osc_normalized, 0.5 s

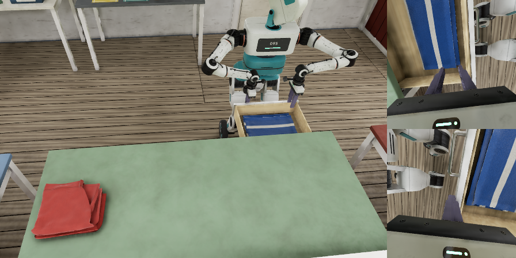R 269 -134 744, -6 0 -100, 100 3 -6, 0. L 359 135 820, 5 0 -100, -100 -4 -5, 43. Base. Camera 1686 -621 2125, -66 5 -75, 7 100 1

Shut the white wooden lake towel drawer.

[0.176, 0.002, -0.009, 0.009, -0.094, 0.001, 0.99, 0.000, 0.000, 0.000, 0.000, 0.000, 0.000, 0.33, 0.000, 0.000, 0.000]
